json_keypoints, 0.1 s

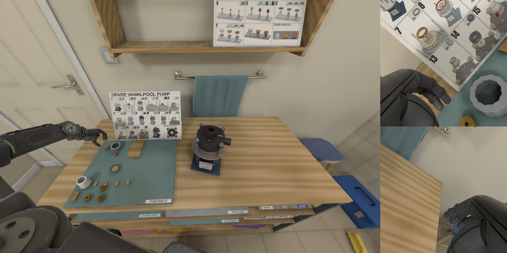R 418 -383 383, 0 0 -100, 100 0 0, 81, tips 13 -10 103, 18 89 104, 3 90 105, -11 90 102, -24 88 86. L 428 644 74, 0 -1 -100, -99 -17 0, 35, tips 13 -15 105, 20 -63 105, 5 -63 105, -8 -34 56, -18 -33 50. Base. Head 18 42. Camera 131 26 614, 71 23 -67, 31 -95 0
{"right": {"points": [418.6, -383.4, 503.0, 368.1, -383.4, 383.1, 468.7, -383.3, 382.9], "thumb": [12.5, -10.4, 103.3], "index": [17.8, 89.0, 104.3], "middle": [3.3, 89.6, 105.3], "ring": [-10.6, 89.9, 102.2], "little": [-23.7, 87.8, 85.8]}, "left": {"points": [427.9, 644.7, 193.5, 400.6, 639.4, 73.6, 454.8, 648.7, 73.5], "thumb": [12.8, -15.3, 104.7], "index": [19.8, -63.1, 105.2], "middle": [5.1, -62.7, 105.0], "ring": [-8.4, -33.8, 55.7], "little": [-17.9, -32.8, 50.1]}, "base": [0.0, 0.0, 0.000], "head": [0.313, 0.731]}

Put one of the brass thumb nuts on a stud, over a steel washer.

{"right": {"points": [418.6, -383.5, 503.0, 368.2, -383.4, 383.0, 468.8, -383.3, 383.0]}, "left": {"points": [428.4, 643.1, 193.5, 401.1, 637.8, 73.6, 455.5, 647.2, 73.5], "thumb": [12.9, -15.1, 104.7], "index": [19.9, -63.2, 104.9], "middle": [5.1, -62.6, 105.2], "ring": [-8.5, -33.4, 55.2], "little": [-18.0, -33.0, 49.5]}}
